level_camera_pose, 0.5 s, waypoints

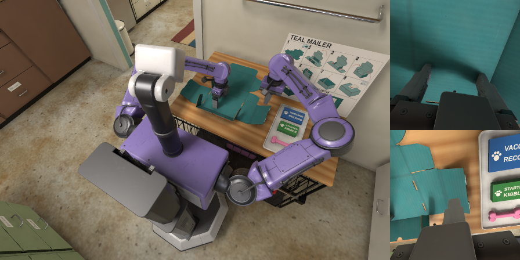R 300 684 579, 0 100 0, 87 0 -49, 0. L 85 783 679, 0 100 0, -52 0 -85, 85. Base. Camera 798, -6 85 53, 100 7 0
R575671395500600500587500451000 L521696420500600500448500415085 B500500500

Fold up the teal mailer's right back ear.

R580685417500600500587500451000 L521699420499600500450500414086
